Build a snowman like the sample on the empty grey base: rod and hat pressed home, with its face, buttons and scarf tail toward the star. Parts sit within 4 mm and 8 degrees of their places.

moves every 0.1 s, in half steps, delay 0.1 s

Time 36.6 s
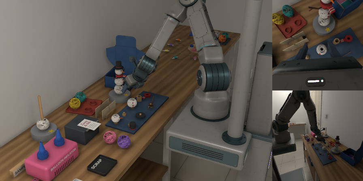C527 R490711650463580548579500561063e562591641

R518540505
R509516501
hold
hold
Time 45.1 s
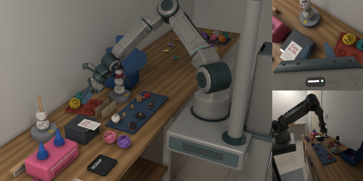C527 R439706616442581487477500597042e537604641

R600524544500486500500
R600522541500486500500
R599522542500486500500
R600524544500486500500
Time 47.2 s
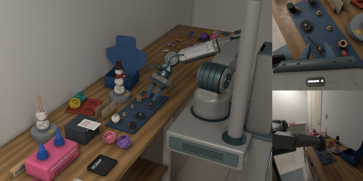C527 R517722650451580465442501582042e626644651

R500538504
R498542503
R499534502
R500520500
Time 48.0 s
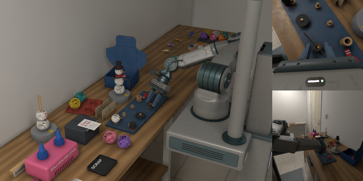C527 R517731651452581466442501582042e624649652

hold
R500500500500500500496
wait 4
R498474499
R493446496
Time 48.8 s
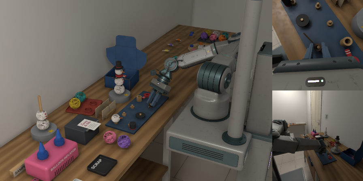C527 R517731651452581466442501582024e624649652

R472428484
R442426472500502500500
R418434464500504500500
R410444459500506500500
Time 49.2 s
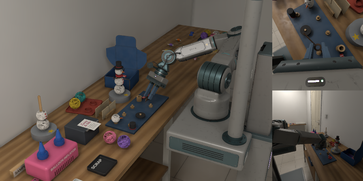C527 R511718648452581466443500582024e620639653

R406450458500506500500
R404454457500506500500
R401458458499506502500
R401460458499506502500
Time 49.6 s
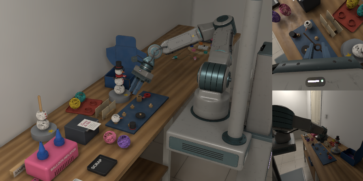C527 R492707639451581468446501584024e602628658

R404460457500506500500
R402460456500506500500
R402460456502506501500
R404460457501506503500
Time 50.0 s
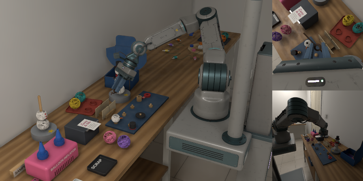C527 R471698630450581470450501587024e581619658

R403460459499506502500
R401462458500506500500
R401462458500506500500
R402460456
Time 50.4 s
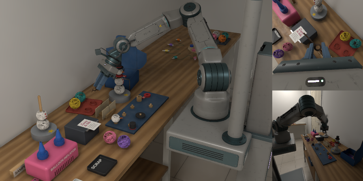C527 R450690621449581472454501589024e561612654

R404460457502506501500
R404462457502506501500
R401464455500506500500
R400468456500506500500
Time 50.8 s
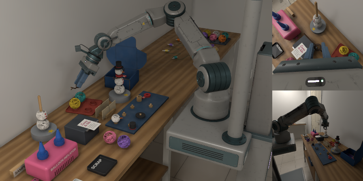C527 R429682611448582475458501591024e542609647

R400476456
R399482454501504503500
R400494456
R403504459500504500500
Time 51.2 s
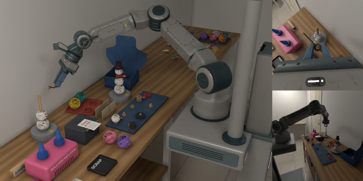C527 R408677602447582476461501592024e522612636

R424510467
R449512476
R475508491
hold
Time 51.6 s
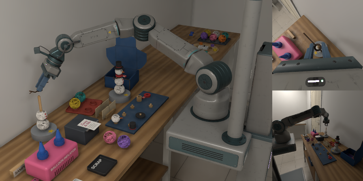C527 R391679594447582477462502593024e508620626

hold
hold
hold
R500518500501500503500
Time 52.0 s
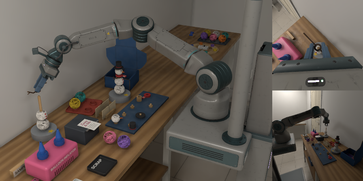C527 R390679594447582477462501593024e507620625

R501536503
R501542503
R501538503
R500548500
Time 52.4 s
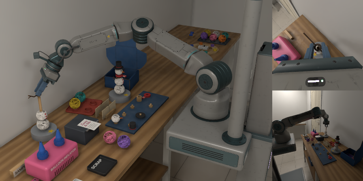C527 R390685594446581477462501593024e507623626

R500562500
R500568500
R500564500
R501548498
